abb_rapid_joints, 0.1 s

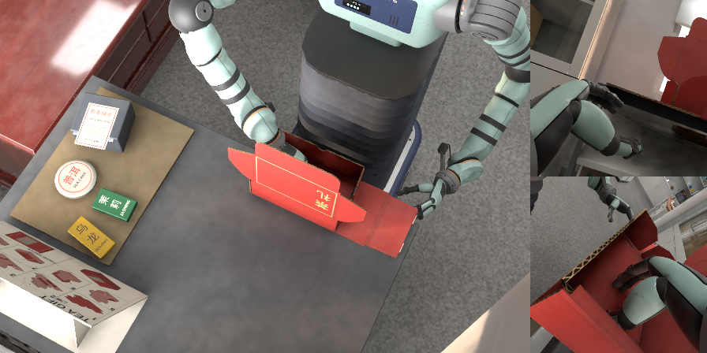R joints 104 39 -128 105 21 0 59, 417 -38 816, 11 0 -99, -1 100 0, 39, tips 13 13 104, 18 64 106, 4 65 105. L joints -19 26 -14 91 -12 45 70, 341 237 760, 57 -80 -17, -78 -46 -42, 53, tips 12 -6 104, 18 -72 105, 3 -72 105. Torso joints 246. Base. Camera 1112 246 2420, -37 -19 -91, -45 89 0
T_ROB_R: MoveAbsJ [103.6,38.7,-127.8,105.1,20.7,0.1,58.9], vmax, fine, tool0;
T_ROB_R: g_MoveTo 39.1;
T_ROB_R: Set_thumb [12.8,12.9,104.3];
T_ROB_R: Set_index [17.6,64.1,106.0];
T_ROB_R: Set_middle [3.8,65.3,104.9];
T_ROB_L: MoveAbsJ [-19.2,25.7,-13.8,90.9,-12.1,45.4,70.1], vmax, fine, tool0;
T_ROB_L: g_MoveTo 53.4;
T_ROB_L: Set_thumb [12.5,-6.1,103.9];
T_ROB_L: Set_index [17.9,-72.1,105.2];
T_ROB_L: Set_middle [3.1,-72.1,105.0];
Set_torso [245.6];
Set_base [0.0,0.0,0.0];

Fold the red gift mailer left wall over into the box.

T_ROB_R: MoveAbsJ [103.4,37.7,-128.4,104.5,20.9,-0.4,59.1], vmax, fine, tool0;
T_ROB_R: g_MoveTo 41.8;
T_ROB_R: Set_thumb [12.8,13.1,103.8];
T_ROB_R: Set_index [18.5,68.9,105.9];
T_ROB_R: Set_middle [3.8,65.2,104.9];
T_ROB_L: MoveAbsJ [-19.4,25.3,-13.5,91.3,-11.9,44.4,70.1], vmax, fine, tool0;
T_ROB_L: g_MoveTo 53.3;
T_ROB_L: Set_thumb [12.3,-6.6,104.0];
T_ROB_L: Set_index [17.8,-72.2,105.2];
T_ROB_L: Set_middle [3.1,-72.3,105.1];
